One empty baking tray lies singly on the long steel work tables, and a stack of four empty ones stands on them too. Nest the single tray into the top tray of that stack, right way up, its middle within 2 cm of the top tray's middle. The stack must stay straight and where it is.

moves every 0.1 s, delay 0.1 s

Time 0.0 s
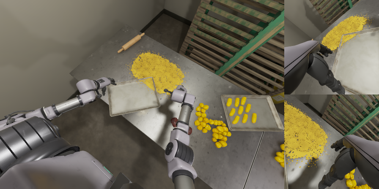C568 R565700332500600500561500579096t515488623i526605624m505606625r484606622l460602603e537625235 L437688337500600500439500421096t515512623i526395624m505394625r484394622l460398603e370614261 E537569

hold
E493499
E473496
E444492
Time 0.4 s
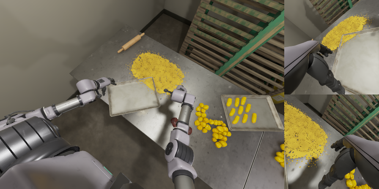C568 R564700333500600500560500580096t515488623i526605624m505606625r484606622l460602603e537625236 L436688336500600500440500420096t515512623i526395624m505394625r484394622l460398603e370614260 E537569

E412487
E382483
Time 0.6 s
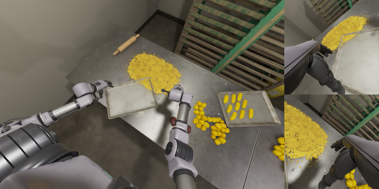C567 R552701339500600500550500586096t515488623i526605624m505606625r484606622l460602603e537625240 L425688328500600500450500414096t515512623i526395624m505394625r484394622l460398603e368614244 E530568

E358480
E340477
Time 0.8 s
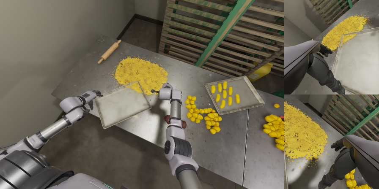C565 R526701348500600500528500596096t515488623i526605624m505606625r484606622l460602603e535626248 L405689307500600500472500404096t515512623i526395624m505394625r484394622l460398603e370615211 E516566

E334476
E335476
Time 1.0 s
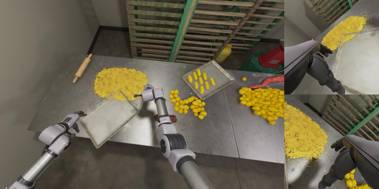C563 R487702350500600500495500600096t515488623i526605624m505606625r484606622l460602603e529627258 L387689271500600500505500400096t515512623i526395624m505394625r484394622l460398603e385615169 E497563

E346478
E365481
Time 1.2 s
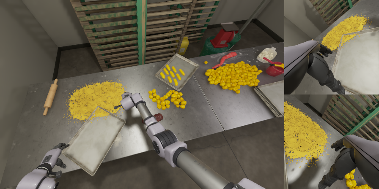C560 R448703337500600500461500592096t515488623i526605624m505606625r484606622l460602603e519628265 L381690229500600500539500408096t515512623i526395624m505394625r484394622l460398603e414616133 E477560

E392485
E424489
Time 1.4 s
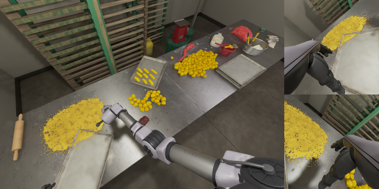C557 R421703318500600500437500577096t515488623i526605624m505606625r484606622l460602603e509628269 L387691195500600500563500422096t515512623i526395624m505394625r484394622l460398603e445617112 E461558

hold
hold
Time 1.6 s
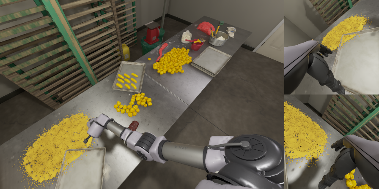C556 R408704304500600500425500566096t515488623i526605624m505606625r484606622l460602603e503629269 L394691177500600500575500434096t515512623i526395624m505394625r484394622l460398603e466617104 E451556

hold
hold
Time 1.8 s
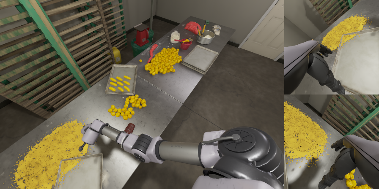C556 R406704300500600500423500563096t515488623i526605624m505606625r484606622l460602603e501629269 L396691173500600500577500437096t515512623i526395624m505394625r484394622l460398603e470617103 E449556

hold
hold
hold
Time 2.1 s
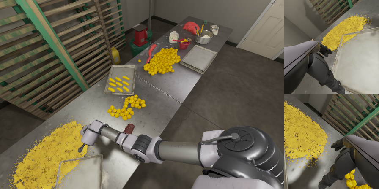C556 R405704300500600500422500563096t515488623i526605624m505606625r484606622l460602603e501629269 L397691173500600500578500437096t515512623i526395624m505394625r484394622l460398603e471617103 E449556

B500500502
B500500508
B500500518
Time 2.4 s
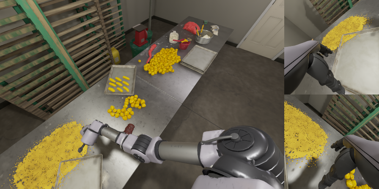C556 R405704300500600500422500563096t515488623i526605624m505606625r484606622l460602603e501629269 L397691173500600500578500437096t515512623i526395624m505394625r484394622l460398603e471617103 E449556

B500500529
B500500541
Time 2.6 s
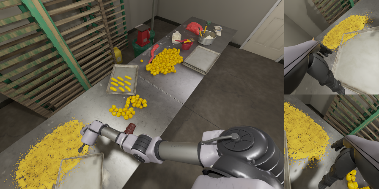C556 R405704300500600500422500563096t515488623i526605624m505606625r484606622l460602603e501629269 L397691173500600500578500437096t515512623i526395624m505394625r484394622l460398603e471617103 E449556

B500500550
B500500560
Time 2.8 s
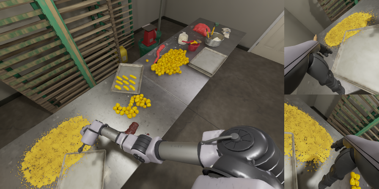C556 R405704300500600500422500563096t515488623i526605624m505606625r484606622l460602603e501629269 L397691173500600500578500437096t515512623i526395624m505394625r484394622l460398603e471617103 E449556

B500500567
B500500574
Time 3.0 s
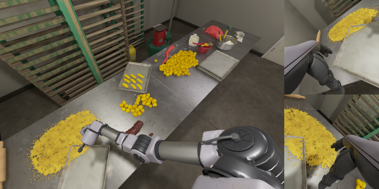C556 R405704300500600500422500563096t515488623i526605624m505606625r484606622l460602603e503629270 L397691173500600500578500437096t515512623i526395624m505394625r484394622l460398603e468617104 E449556

B500500580
B500500582
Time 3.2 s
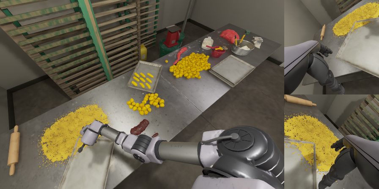C556 R405704300500600500422500563096t515488623i526605624m505606625r484606622l460602603e501629269 L397691173500600500577500437096t515512623i526395624m505394625r484394622l460398603e471617103 E449556

B500500584
B500500585
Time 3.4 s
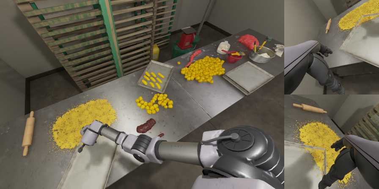C556 R405704300500600500422500563096t515488623i526605624m505606625r484606622l460602603e501629269 L397691173500600500578500437096t515512623i526395624m505394625r484394622l460398603e471617103 E449556

B500500584
B500500581
